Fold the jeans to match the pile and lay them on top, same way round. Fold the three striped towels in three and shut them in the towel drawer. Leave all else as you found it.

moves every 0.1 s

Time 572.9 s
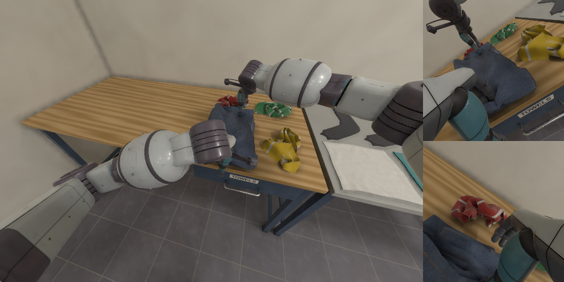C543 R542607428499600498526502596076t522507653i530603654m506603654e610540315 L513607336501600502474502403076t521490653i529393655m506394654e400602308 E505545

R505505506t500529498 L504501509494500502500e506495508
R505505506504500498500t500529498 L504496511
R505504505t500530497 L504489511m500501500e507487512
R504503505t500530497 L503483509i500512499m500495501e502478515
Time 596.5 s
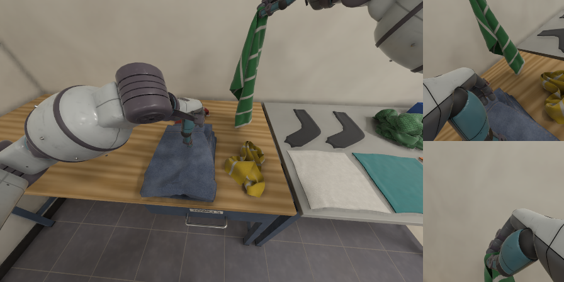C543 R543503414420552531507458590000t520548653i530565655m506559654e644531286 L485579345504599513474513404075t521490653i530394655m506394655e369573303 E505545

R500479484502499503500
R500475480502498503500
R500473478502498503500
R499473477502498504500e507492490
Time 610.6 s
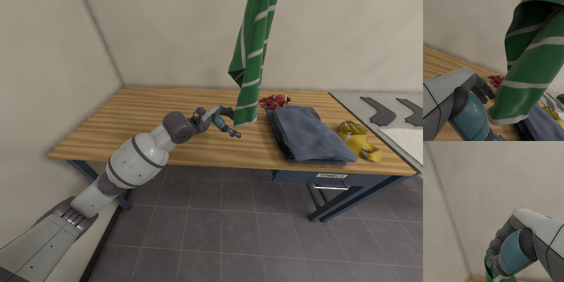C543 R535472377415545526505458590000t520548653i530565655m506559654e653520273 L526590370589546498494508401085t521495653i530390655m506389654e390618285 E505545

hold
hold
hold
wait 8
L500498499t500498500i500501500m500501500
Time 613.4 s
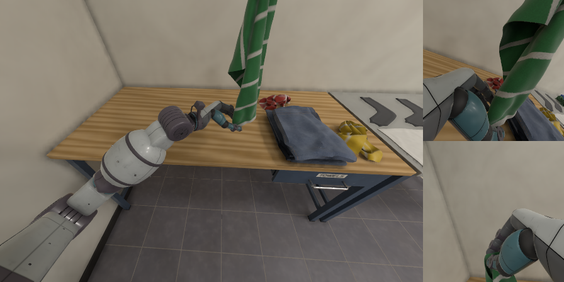C543 R535472377415545526505458590000t520548653i530565655m506559654e653520273 L525583366588547499495509401042t521475653i530413655m506413655e389616286 E505545

Lt500496500i500505500m500505500
Lt500496500i500505500m500505500
Lt500496500i500505500m500505500
Lt500495500i500505500m500505500
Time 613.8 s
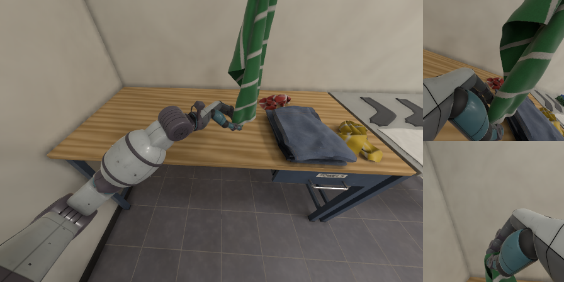C543 R535472377415545526505458590000t520548653i530565655m506559654e653520273 L525583366588547499495509401031t521471653i530420655m506419655e389616286 E505545

Lt500495500i500505500m500505500
Lt500495500i500505500m500505500
Lt500495500i500505500m500505500
Lt500495500i500506500m500505500
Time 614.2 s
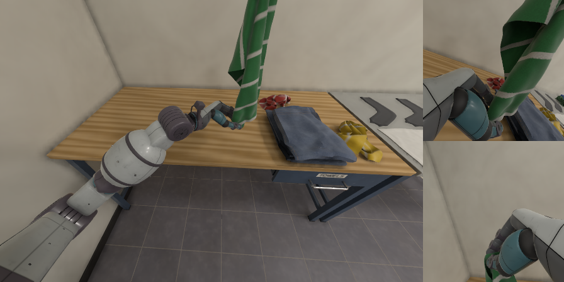C543 R535472377415545526505458590000t520548653i530565655m506559654e653520273 L525583366588547499495509401019t522465653i530426655m506425655e389616286 E505545

Lt500495500i500506500m500505500
Lt500495500i500506500m500505500
Lt500495500i500506500m500505500
Lt500495500i500506500m500506500
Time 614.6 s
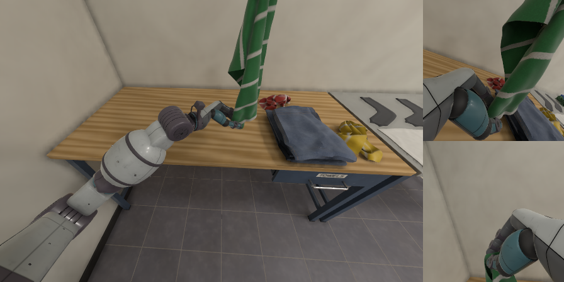C543 R535472377415545526505458590000t520548653i530565655m506559654e653520273 L525583366588547499495509401006t522459653i530433655m506431655e389616286 E505545

Lt500495500i500507499m500506500
Lt499495500m500506500
Lt499494500
Lt500497499i500503499m500502499
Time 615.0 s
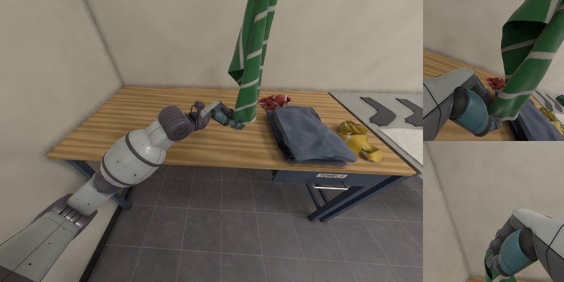C543 R535472377415545526505458590000t520548653i530565655m506559654e653520273 L525583366588547499495509401000t521456654i530436655m506437656e389616286 E505545

Lt501486495i499510496m500505497
Lt502475491i499517493m501509495
Lt504467487i498522490m501511494
hold
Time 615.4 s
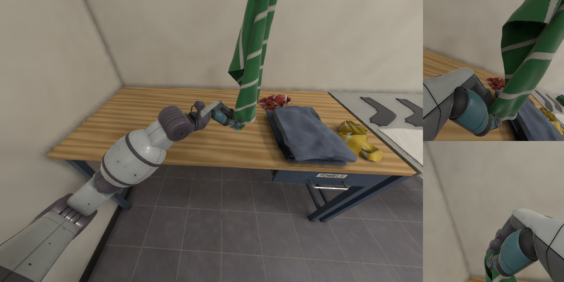C543 R535472377415545526505458590000t520548653i530565655m506559654e653520273 L525583366588547499495509401000t522455654i532437655m506439654e389616286 E505545

Li497522490
hold
R501502500 L498500500
R503507499499500499500 L492498501501500501500
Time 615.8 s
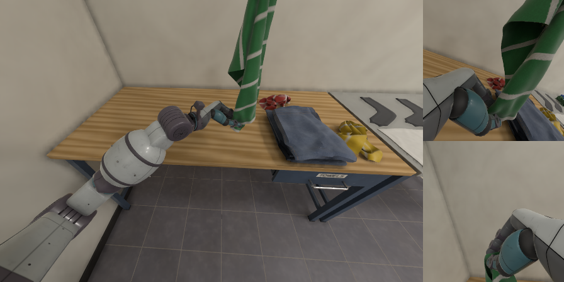C543 R535472377415545526505458590000t520548653i530565655m506559654e653520273 L525583366588547499495509401000t522455654i531437655m505440654e388616286 E505545

R505514498 L485496502501500502500
R508522497498501499500 L477493502501500503500
R510528497497501498500e510509485 L472491503502500503500
R511530496497501498500e509507485 L470490503502500503500
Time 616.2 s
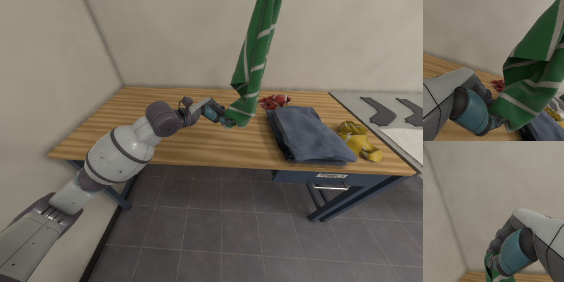C543 R539482376416548526506461592000t520548653i530565655m506559654e655523269 L514580367586550501494511401000t522455654i531437655m505440654e381611285 E505545

R510531496497500498500e509508485 L470490502501500503500
R510531497497501497500 L470489503502500504500
R509531497497501497500 L471489503502500504500e474477495
R508530498497501498500 L471489503502500503500
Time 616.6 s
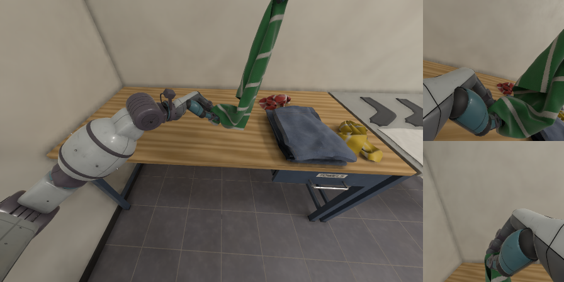C543 R543496374418552525506464593000t520548653i530565655m506559654e659527263 L502575368584555503494513401000t522455654i531437655m505440654e370602282 E505545

R508531498497500498500 L471489503501500503500
R507530497497500497500 L472489504501500504500
R507531498497501496500 L472489504501500505500
R506531498497501495500e505504490 L472488503501499505500
